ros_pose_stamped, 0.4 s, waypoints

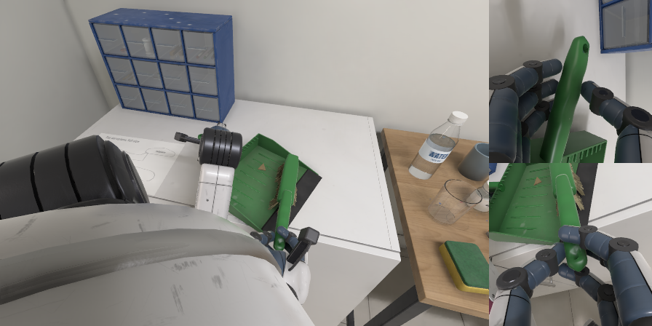R 346 238 856, 54 64 -54, 59 -75 -30, 16, tips 0 -12 146, 23 -2 141, 0 21 147, -23 -9 140. L 376 571 840, 25 76 -59, 58 37 72, 21, tips 0 19 144, 23 -18 146, 0 -19 146, -23 -11 145. Camera 181 71 1273, 36 63 -69, 86 -50 0
right_pose: {position: {x: 0.3462, y: 0.2380, z: 0.8565}, orientation: {x: -0.851, y: -0.220, z: -0.390, w: 0.276}}
right_gripper: {position: 0.0161}
right_thumb: {thumb_x: 0.0000, thumb_y: -0.0123, thumb_z: 0.1455}
right_index: {index_x: 0.0230, index_y: -0.0022, index_z: 0.1406}
right_middle: {middle_x: 0.0000, middle_y: 0.0215, middle_z: 0.1472}
right_ring: {ring_x: -0.0230, ring_y: -0.0086, ring_z: 0.1405}
left_pose: {position: {x: 0.3761, y: 0.5715, z: 0.8397}, orientation: {x: -0.337, y: -0.827, z: -0.449, w: 0.030}}
left_gripper: {position: 0.0207}
left_thumb: {thumb_x: 0.0000, thumb_y: 0.0192, thumb_z: 0.1436}
left_index: {index_x: 0.0230, index_y: -0.0176, index_z: 0.1458}
left_middle: {middle_x: 0.0000, middle_y: -0.0192, middle_z: 0.1455}
left_ring: {ring_x: -0.0230, ring_y: -0.0113, ring_z: 0.1454}

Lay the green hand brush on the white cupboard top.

right_pose: {position: {x: 0.3442, y: 0.2438, z: 0.8565}, orientation: {x: -0.853, y: -0.218, z: -0.387, w: 0.276}}
right_gripper: {position: 0.0010}
right_thumb: {thumb_x: 0.0000, thumb_y: 0.0060, thumb_z: 0.1369}
right_index: {index_x: 0.0230, index_y: 0.0052, index_z: 0.1449}
right_middle: {middle_x: 0.0000, middle_y: -0.0078, middle_z: 0.1347}
right_ring: {ring_x: -0.0230, ring_y: -0.0106, ring_z: 0.1391}
left_pose: {position: {x: 0.3764, y: 0.5712, z: 0.8400}, orientation: {x: -0.337, y: -0.827, z: -0.449, w: 0.029}}
left_gripper: {position: 0.0061}
left_thumb: {thumb_x: 0.0000, thumb_y: 0.0135, thumb_z: 0.1413}
left_index: {index_x: 0.0230, index_y: -0.0154, index_z: 0.1457}
left_middle: {middle_x: 0.0000, middle_y: -0.0161, middle_z: 0.1445}
left_ring: {ring_x: -0.0230, ring_y: -0.0078, ring_z: 0.1440}
